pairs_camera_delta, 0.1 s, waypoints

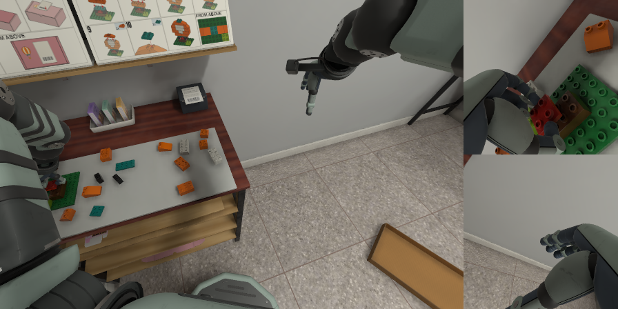R 184 -138 477, 0 61 79, 14 -78 60, 81, tips 13 -10 103, 18 89 104, 3 90 105, -11 90 102. L -562 100 615, -1 61 79, 95 -24 20, 16, tips 15 -20 91, 14 -60 91, 5 -37 53, -8 -36 47. Base. Camera 1398, 0 -61 -79

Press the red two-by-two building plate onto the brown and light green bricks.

R: position x=+1 y=+0 z=+0 rotation rx=+0.1 ry=+0.0 rz=+0.0 | L: position x=+0 y=+0 z=+1 grip=-15 thumb thumb_x=+1 thumb_y=-13 thumb_z=-5 index index_x=+2 index_y=+11 index_z=-5 middle middle_x=+0 middle_y=+1 middle_z=+0 ring ring_x=+0 ring_y=+1 ring_z=+1 | base forward=+0 left=+0 turn_left=-0.1
